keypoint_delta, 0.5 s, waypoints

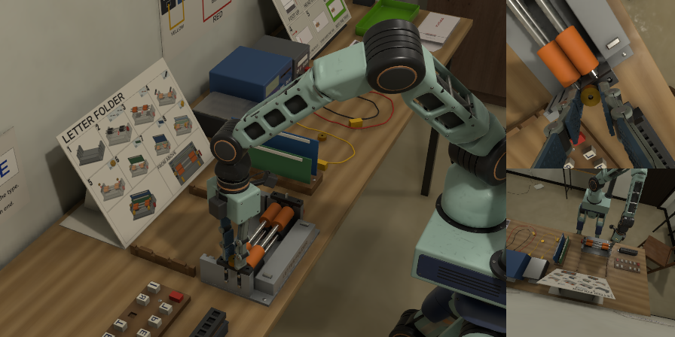R -41 1044 1146, 0 100 0, 68 0 -73, 24. Base. Camera 1150, 0 58 81, 100 0 0

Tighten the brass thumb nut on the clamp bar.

R500501499521499488479499516 B500500500
